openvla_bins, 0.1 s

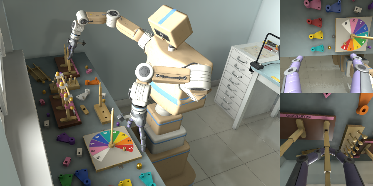R -502 -252 1812, -38 84 38, 44 53 -72, 5, tips 0 -10 145, 0 12 146. L -16 185 1099, -9 81 58, -42 -56 71, 126, tips 0 75 146, 0 -74 147. Base. Camera 1051, 9 -81 -58

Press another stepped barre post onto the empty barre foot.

128 129 129 128 127 127 0 128 128 128 128 128 128 128 128 128 128 128 128 255 128 128 128 128 128 128 128 128 128
